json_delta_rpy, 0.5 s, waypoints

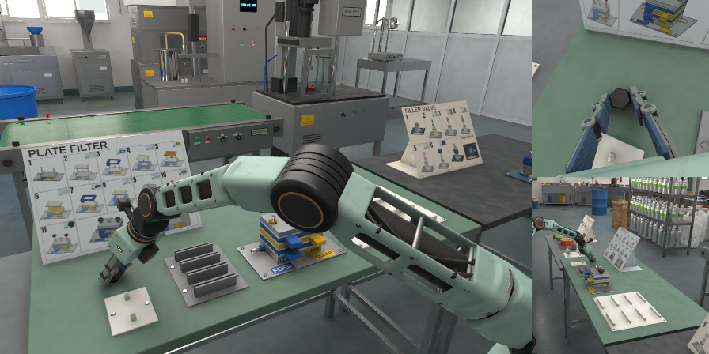R 738 390 23, 53 28 -80, 46 -89 -1, 35. Base. Camera -54 510 577, 76 -52 -39, -56 -83 2

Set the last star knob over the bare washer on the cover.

{"arm": {"position": {"x": 0.1, "y": 0.2, "z": 5.5}, "rotation": {"roll": 0.1, "pitch": 0.0, "yaw": 0.0}, "grip": 0.00}, "base": {"forward": -0.1, "left": -0.1, "turn_left": 0.0}}
